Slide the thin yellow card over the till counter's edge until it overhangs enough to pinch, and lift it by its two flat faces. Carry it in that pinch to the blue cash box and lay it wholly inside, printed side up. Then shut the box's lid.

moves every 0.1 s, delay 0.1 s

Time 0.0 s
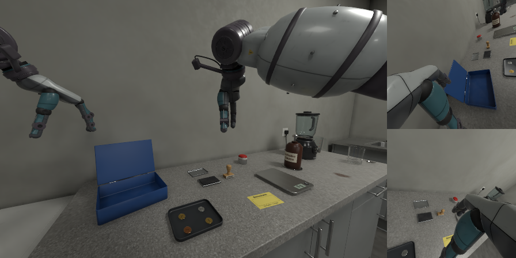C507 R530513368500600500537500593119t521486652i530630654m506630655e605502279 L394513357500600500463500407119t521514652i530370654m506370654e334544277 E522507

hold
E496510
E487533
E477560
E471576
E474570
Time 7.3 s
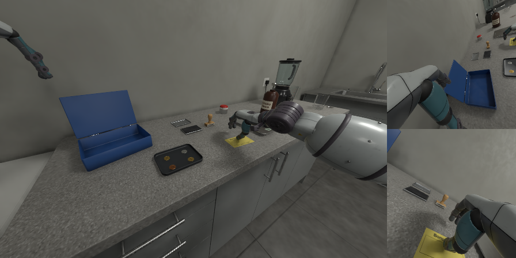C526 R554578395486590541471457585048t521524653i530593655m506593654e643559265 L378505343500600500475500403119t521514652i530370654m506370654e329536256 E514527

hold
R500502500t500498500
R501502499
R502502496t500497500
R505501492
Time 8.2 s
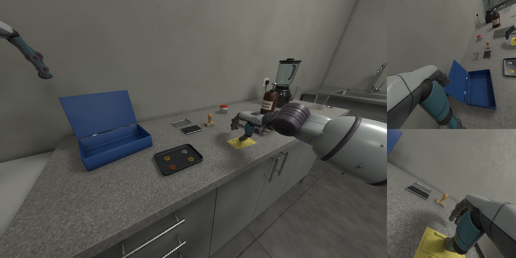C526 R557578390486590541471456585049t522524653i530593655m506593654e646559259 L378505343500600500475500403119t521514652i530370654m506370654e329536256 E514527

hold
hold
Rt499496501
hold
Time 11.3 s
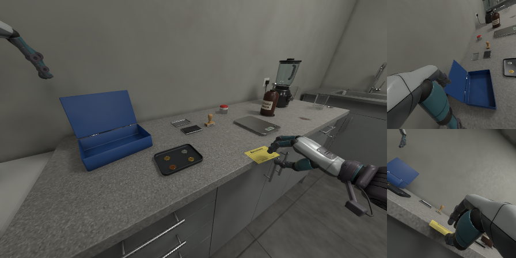C526 R579581347462564567468423555018t522539652i530576654m506578654e664565198 L378505343500600500475500403119t521514652i530370654m506370654e329536256 E514527

R502515498509495506500t500506499i500496500m500498500
R501513501511496507500t500500501i500501500m500500501
R499512505513497508500m500501500e488543501
R497508510514500509500t500497501m500501500e483551504
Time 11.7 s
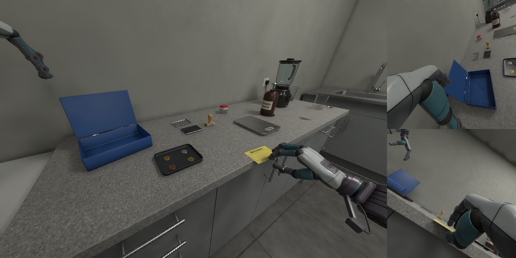C526 R579586347452550572472413541018t521539653i530577654m506578655e661578197 L378505343500600500475500403119t521514652i530370654m506370654e329536256 E514527

R496504513513502509500t500499500e478558505
R495502512511504508500
R496501509509505506500
R498500505506504503500
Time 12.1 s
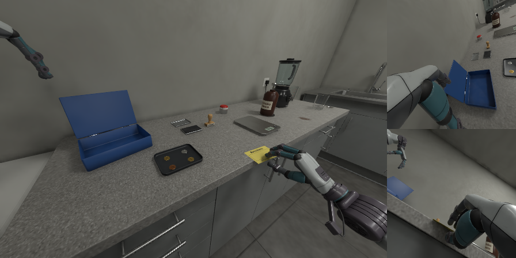C526 R577586351451534580482406529020t521538653i530578654m506578654e652599198 L378505343500600500475500403119t521514652i530370654m506370654e329536256 E514527

hold
hold
hold
hold
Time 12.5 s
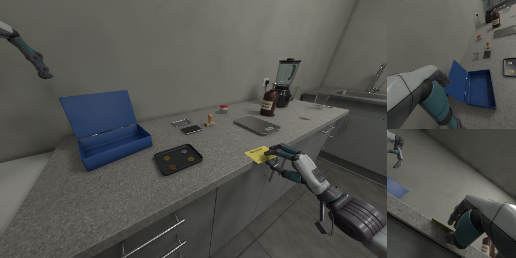C526 R577586352452530582484405526020t521538653i530578654m506578654e650603198 L378505343500600500475500403119t521514652i530370654m506370654e329536256 E514527

Rt500504500i500497500m500497500
Rt500505500i500496500m500495500
Rt500505500i500496500
Rt500505500i500495500m500495500
Rt500504500i500495500m500495500
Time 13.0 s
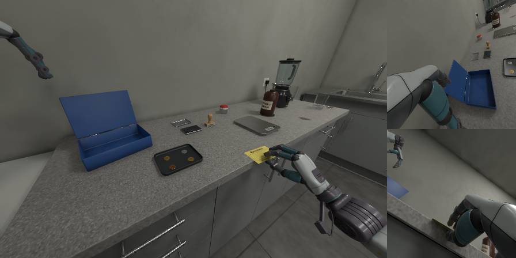C526 R577586352452530582484405526010t522543653i530574655m506573654e650603198 L378505343500600500475500403119t521514652i530370654m506370654e329536256 E514527

Rt500504500i500495500m500495500
Rt500504500i500495500m500495500
Rt500504500i500495500m500495500
Rt500505500i500495500m500496500
